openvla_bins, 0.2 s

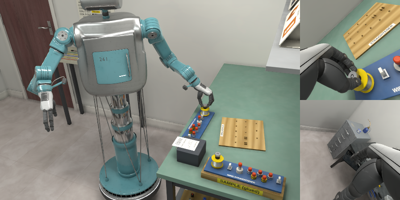R -442 96 1306, 7 87 49, 11 49 -87, 96, tips 15 -12 123, 21 106 124, 4 106 125. L 322 28 1675, 8 86 50, -97 -5 24, 15, tips 18 -32 124, 24 -61 125, 6 -63 125. Base. Camera 1778, -7 -87 -49

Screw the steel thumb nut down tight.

128 128 128 128 128 128 255 128 128 128 128 128 128 128 128 128 128 128 128 128 132 131 1 127 128 128 128 129 128 128 128 128 128 128 128
